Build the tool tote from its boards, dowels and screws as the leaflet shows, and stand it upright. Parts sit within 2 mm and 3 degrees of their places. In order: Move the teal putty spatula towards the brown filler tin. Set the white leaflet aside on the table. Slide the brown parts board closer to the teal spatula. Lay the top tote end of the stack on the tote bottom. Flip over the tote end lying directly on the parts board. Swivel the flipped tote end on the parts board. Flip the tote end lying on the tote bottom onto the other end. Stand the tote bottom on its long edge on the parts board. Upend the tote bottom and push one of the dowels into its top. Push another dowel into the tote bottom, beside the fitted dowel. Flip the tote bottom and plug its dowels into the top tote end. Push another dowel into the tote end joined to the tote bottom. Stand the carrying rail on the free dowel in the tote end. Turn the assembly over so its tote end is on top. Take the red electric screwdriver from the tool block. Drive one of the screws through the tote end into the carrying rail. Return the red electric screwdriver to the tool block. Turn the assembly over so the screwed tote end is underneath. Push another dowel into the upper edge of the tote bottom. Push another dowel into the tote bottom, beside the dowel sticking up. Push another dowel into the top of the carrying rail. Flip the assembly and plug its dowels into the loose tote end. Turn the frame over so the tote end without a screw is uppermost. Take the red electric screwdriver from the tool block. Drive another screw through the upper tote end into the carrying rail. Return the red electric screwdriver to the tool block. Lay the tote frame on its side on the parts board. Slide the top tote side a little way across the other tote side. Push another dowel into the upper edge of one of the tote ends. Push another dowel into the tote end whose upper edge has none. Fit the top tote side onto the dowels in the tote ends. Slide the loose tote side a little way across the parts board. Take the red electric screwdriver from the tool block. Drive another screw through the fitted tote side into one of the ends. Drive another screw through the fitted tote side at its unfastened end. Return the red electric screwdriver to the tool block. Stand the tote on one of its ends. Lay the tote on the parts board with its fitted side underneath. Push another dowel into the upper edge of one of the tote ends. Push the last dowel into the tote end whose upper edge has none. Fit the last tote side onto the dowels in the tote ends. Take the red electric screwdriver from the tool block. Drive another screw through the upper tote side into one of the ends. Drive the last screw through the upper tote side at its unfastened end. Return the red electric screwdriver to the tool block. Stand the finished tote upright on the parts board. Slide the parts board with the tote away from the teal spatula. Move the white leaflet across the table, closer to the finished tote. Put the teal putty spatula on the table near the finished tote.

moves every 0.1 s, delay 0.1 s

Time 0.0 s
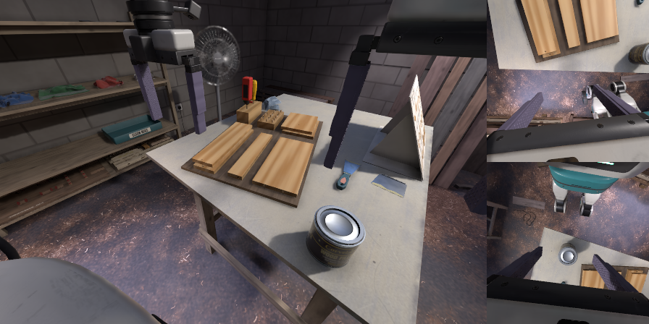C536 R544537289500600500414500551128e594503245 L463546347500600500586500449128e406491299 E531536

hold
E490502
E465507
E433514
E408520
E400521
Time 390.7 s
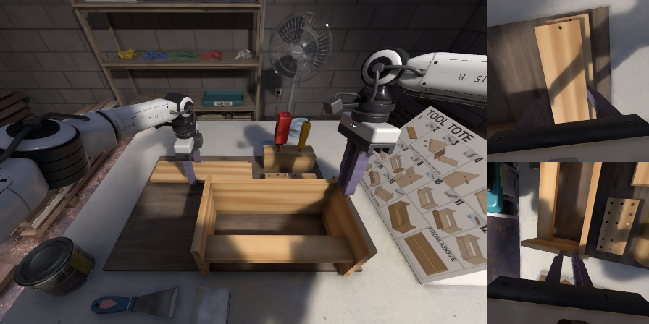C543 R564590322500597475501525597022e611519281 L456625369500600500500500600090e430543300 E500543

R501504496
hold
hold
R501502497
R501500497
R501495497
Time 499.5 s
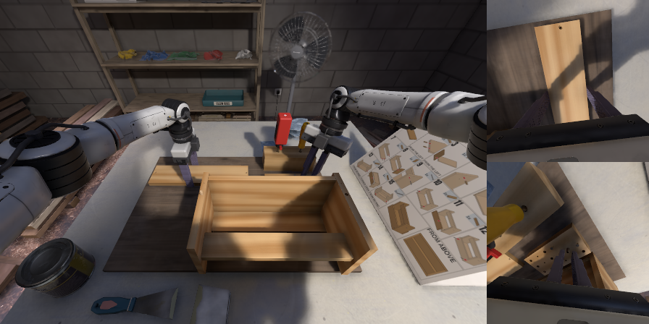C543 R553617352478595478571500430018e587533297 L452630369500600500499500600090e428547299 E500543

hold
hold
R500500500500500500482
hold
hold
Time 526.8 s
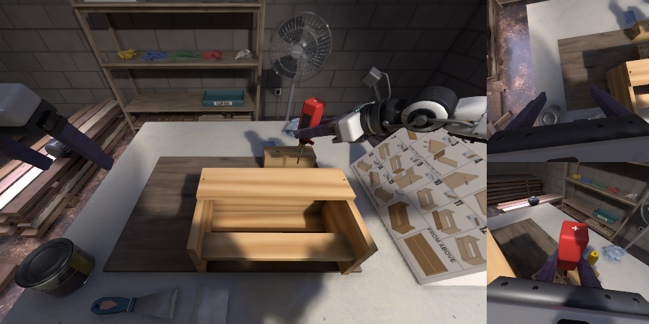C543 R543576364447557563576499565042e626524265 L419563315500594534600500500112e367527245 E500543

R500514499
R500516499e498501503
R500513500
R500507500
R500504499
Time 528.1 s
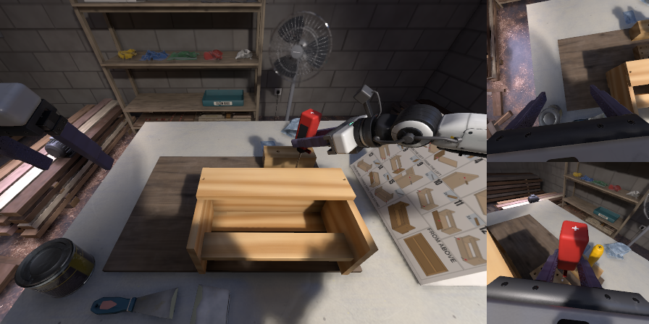C543 R542584364447557563576499565042e625526266 L419563315500594534600500500112e367527245 E500543

R501508499
R501510498
R500510499
R500507499
R500505500500500499500
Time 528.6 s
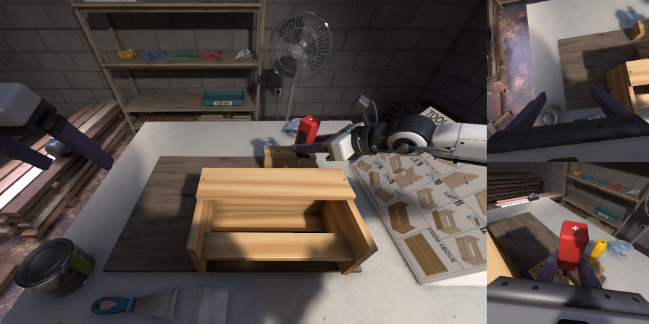C543 R543589364447557563576499565042e625528267 L419563315500594534600500500112e367527245 E500543

R500507499
hold
hold
R501504500
R501499500
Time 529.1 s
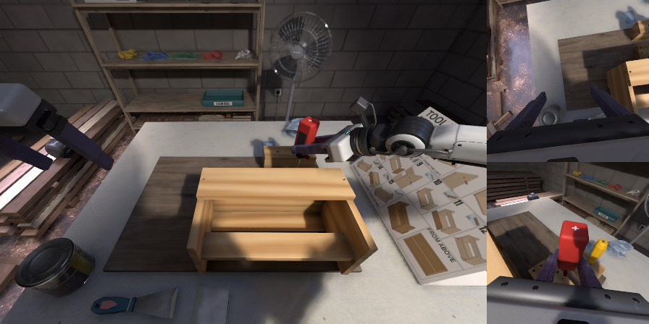C543 R543589364448557563576498565042e625528267 L419563315500594534600500500112e367527246 E500543

R501493500
R500487500
R499483500
R499484499
R500484500
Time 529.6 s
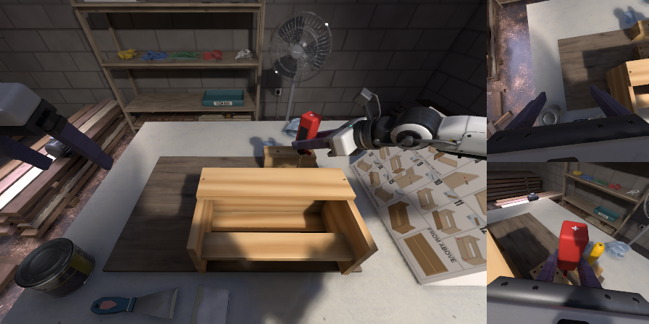C543 R543584364448558563576499565042e625527266 L419563315500594534600500500112e367527245 E500543

R500485500e500493498
R500485500e500493498
R499486500e500495498
R500489500
R500493500
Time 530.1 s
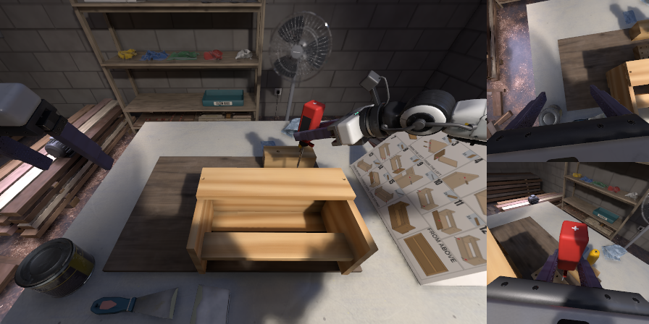C543 R543577364448558563576499565042e625523265 L419563315500594534600500500112e367527245 E500543

R500495500
hold
hold
hold
hold
R494494497501499500500
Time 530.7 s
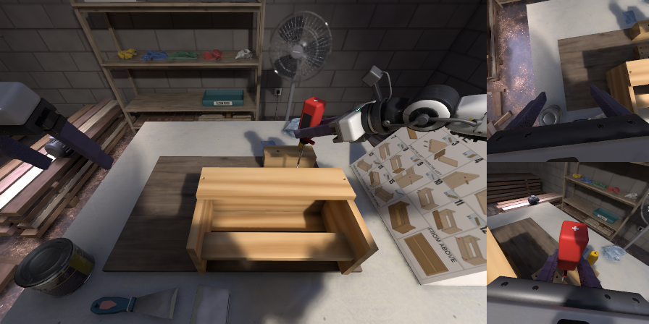C543 R543575364448558563576499565042e626523265 L419563315500594534600500500112e367527245 E500543

R486487494501498500500
R475477489501496500500
R466470485502493501500
R462466483502492501500
R461466482502492500500e489482508
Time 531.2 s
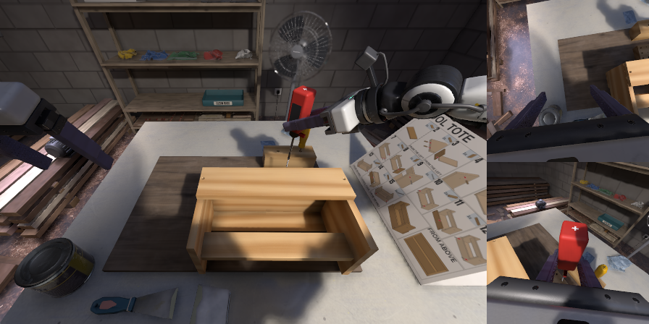C543 R531564358443556560571497570042e624520266 L419563315500594534600500500112e367527245 E500543

R462466482502493500500e487480508
R461466483502493501500e486482509
R460469482501492501500e485484510
R460472481501491500500
R459476479500491500500
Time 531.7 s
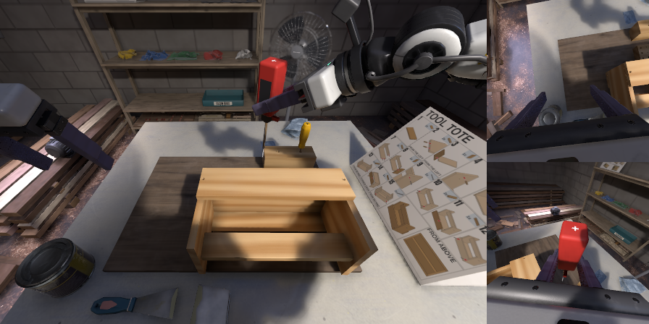C543 R509547348434555552560496580042e616510271 L419563315500594534600500500112e367527245 E500543

R457479477500491500500
R456483476499490500500
R455487475498490500500
R456491475498490500500e473490514
R459494477498490500500
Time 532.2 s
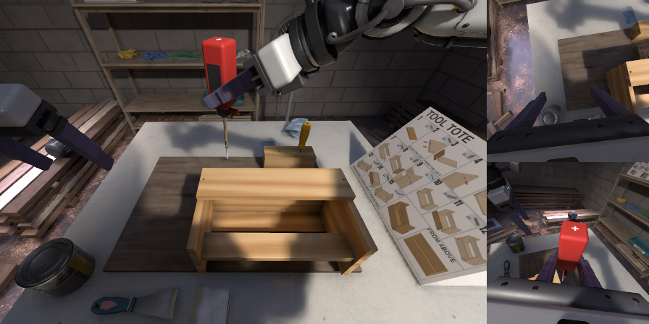C543 R484538335427556538544497590042e604504279 L419563315500594534600500500112e367527245 E500543

R467498481499492500500
R477504486499495500500
R488509492499497500500
R496512497
R499510499
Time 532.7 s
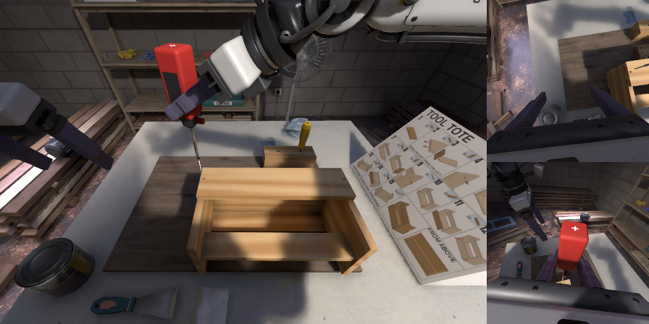C543 R471540327424558528534499594042e594502284 L419563315500594534600500500112e367527245 E500543

R500507499
hold
hold
hold
hold
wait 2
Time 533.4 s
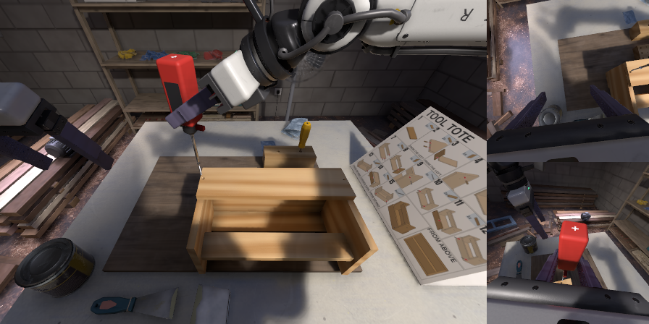C543 R471543327424558528534499594042e594503285 L419563315500594534600500500112e367527245 E500543

hold
R501500500
hold
R501502499500500501500
R502503498
R502504499
R501504500
R500505500
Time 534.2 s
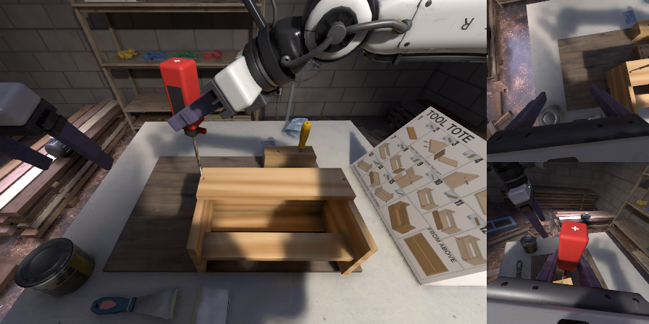C543 R471544327423557528534499594042e595503285 L419563315500594534600500500112e367527245 E500543

R500505499
R500504499
R500504500
R500505500
R501505500
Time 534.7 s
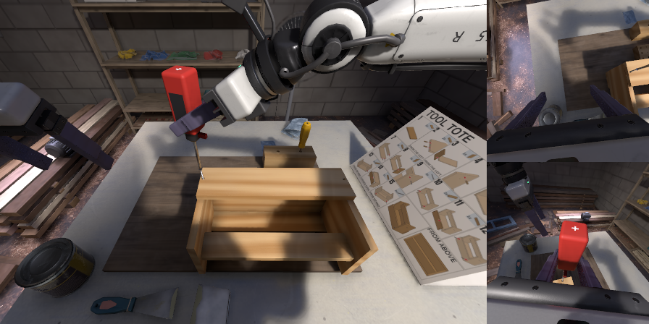C543 R471547327423557528534499594042e595504285 L419563315500594534600500500112e367527245 E500543

R501504500
R500504500
R500505500
R500505500
R500507500
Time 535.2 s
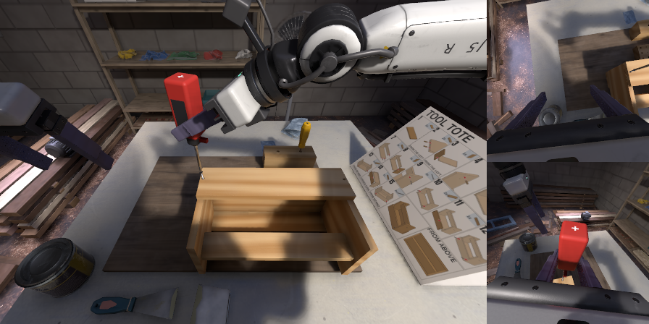C543 R471550327423557528534499594042e595505286 L419563315500594534600500500112e367527245 E500543

R500499500
hold
hold
hold
hold
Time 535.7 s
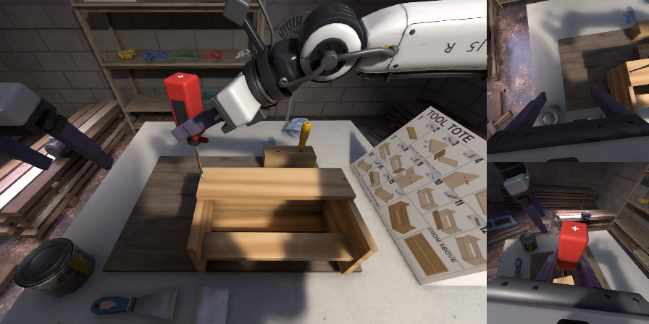C543 R471550327423558528534499594042e595505286 L419563315500594534600500500112e367527245 E500543

hold
R500500500501500501500
R500503500
R500506500
R500509500
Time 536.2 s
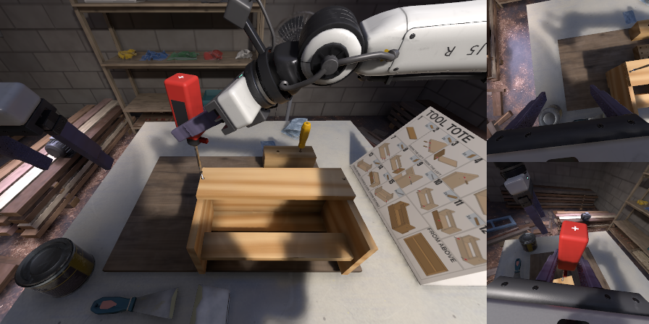C543 R471550327423556528534499594042e595505286 L419563315500594534600500500112e367527246 E500543

R500512501
R500515501
R499517501
R500520501
R499522501
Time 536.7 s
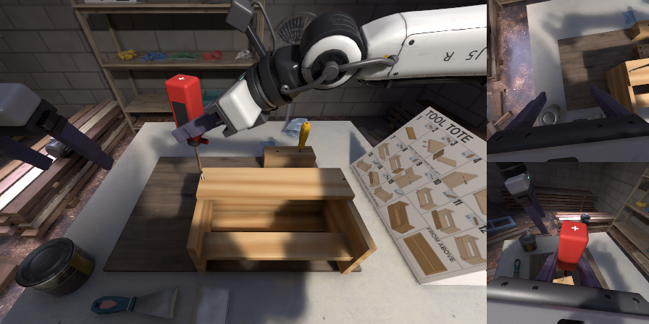C542 R471550327422555529533498594042e595505286 L419563315500594534600500500112e367528246 E500543

R500523502
R500523502
R500524502
hold
R499524502
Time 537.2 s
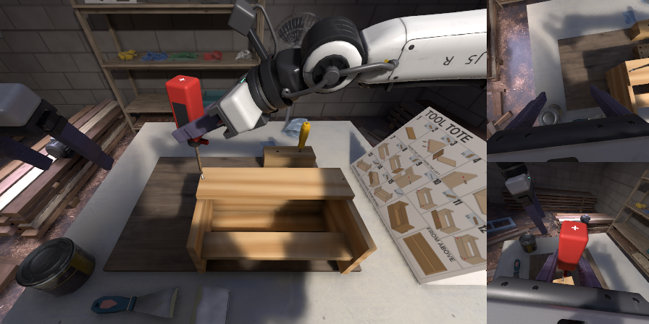C542 R471550327421555529533498594042e596506286 L419563315500594534600500500112e366528246 E500543

R499524503
hold
hold
R499523503
R499523503
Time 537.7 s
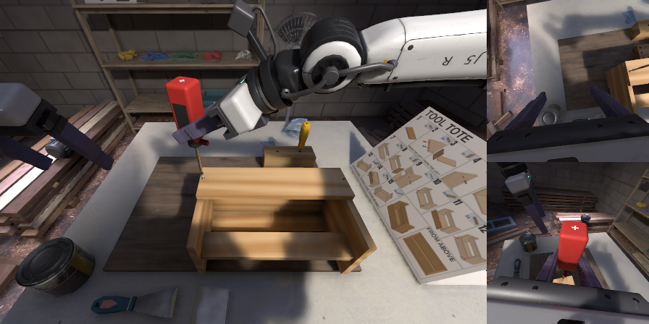C542 R471551327422555529533498594042e596506286 L419563315500594534600500500112e367528246 E500543

R499523503
R499523503
R499523503
R499523503
R499524503
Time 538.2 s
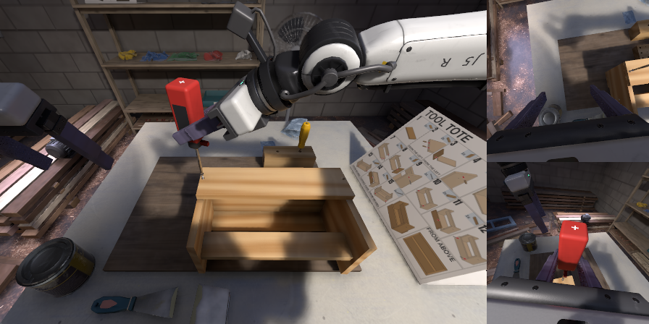C542 R471551327422555529533498594042e595506287 L419563315500594534600500500112e367528246 E500543

hold
hold
hold
hold
R499523503
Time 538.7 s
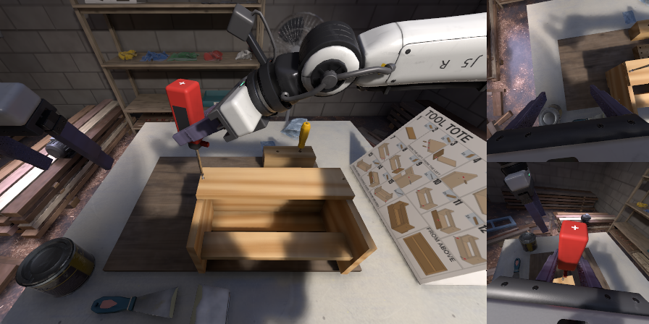C542 R471552327422555529533498594042e595506287 L419563315500594534600500500112e367527246 E500543

hold
R499523503
hold
R499523503
R499523503
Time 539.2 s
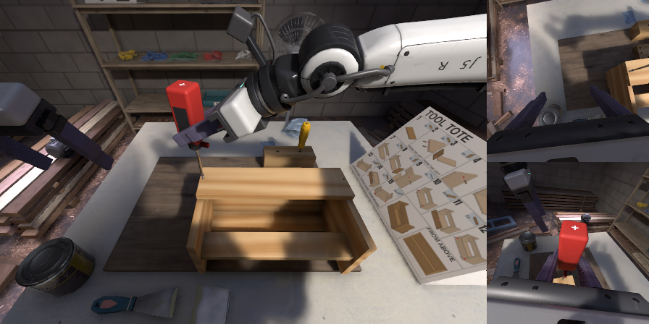C542 R471552327422555529533497594042e595506287 L419563315500594534600500500112e367528246 E500543

hold
R499523503
R499523503
hold
R499523504
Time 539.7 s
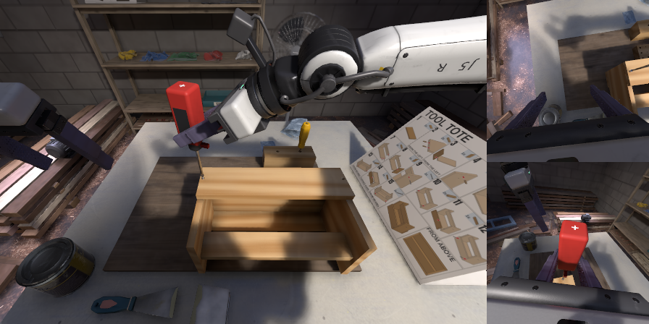C542 R471552327422555529533497595042e595506287 L419563315500594534600500500112e367528246 E500543

R499523504
hold
R500523503
R500523503
R499523504
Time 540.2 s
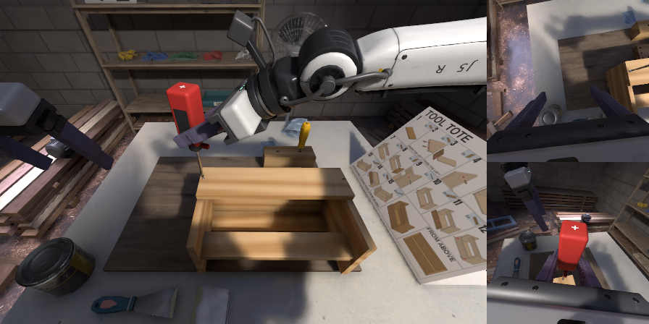C542 R471553327422555528532497595042e595507287 L419563315500594534600500500112e367528246 E500543

R499523504
hold
R499524503
hold
hold
